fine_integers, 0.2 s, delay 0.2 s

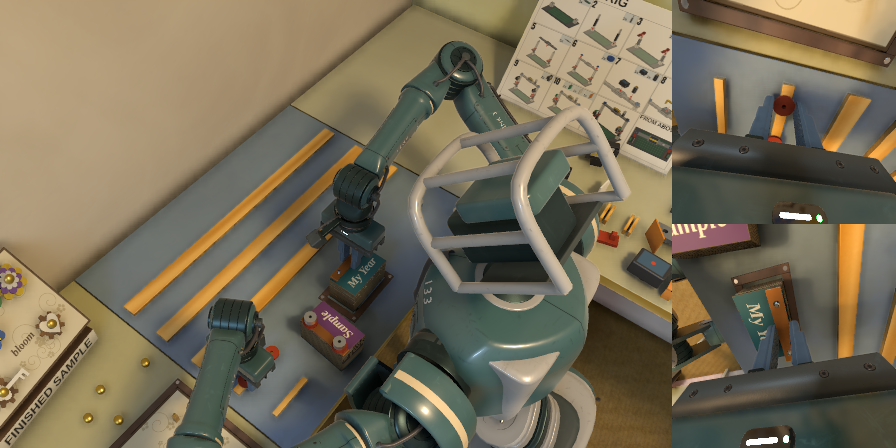R 318 -19 81, 0 0 -100, 100 0 0, 16. L 333 266 21, 0 0 -100, 100 0 0, 27. Base. Camera -52 549 1055, 36 -50 -79, -79 -61 3
31836,-1894,8069,22170,22198,1,1575,33298,26644,2096,22145,22226,40,2695,0,0,0

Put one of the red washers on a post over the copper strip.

31839,-2032,8276,22153,22184,-11,1188,33306,26636,2082,22162,22229,23,2313,-7,2,0
